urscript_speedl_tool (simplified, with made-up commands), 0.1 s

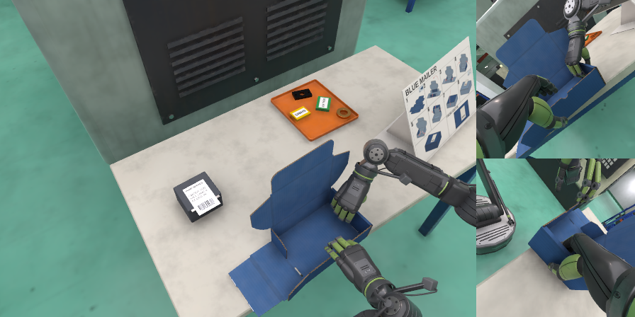R 285 957 542, -1 100 0, -63 0 -78, 3, tips 18 40 123, 21 59 124, 4 55 125, -12 51 120, -27 55 109. L 233 885 367, -12 92 37, 33 39 -86, 62, tips 15 -12 126, 21 -87 126, 4 -90 125, -12 -95 121, -28 -96 107. Base. Camera 989, -5 77 63, 100 6 0

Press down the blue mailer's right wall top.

right: speedl(in_tool([0.002, -0.003, 0.000, 0.00, 0.00, 0.00]), a=5)
right: rq_move(255)
right: set_thumb([0.000, 0.000, 0.000])
right: set_index([0.000, 0.000, 0.000])
right: set_middle([0.000, 0.000, 0.000])
right: set_ring([0.000, 0.000, 0.000])
right: set_little([0.000, 0.000, 0.000])
left: speedl(in_tool([0.093, -0.028, 0.019, 0.06, 0.06, 0.19]), a=5)
left: rq_move(43)
left: set_thumb([0.000, -0.001, 0.010])
left: set_index([0.000, 0.000, 0.000])
left: set_middle([0.000, 0.000, 0.000])
left: set_ring([0.000, 0.000, 0.000])
left: set_little([0.000, 0.000, 0.000])
set_base([0.000, 0.000, 0.00])
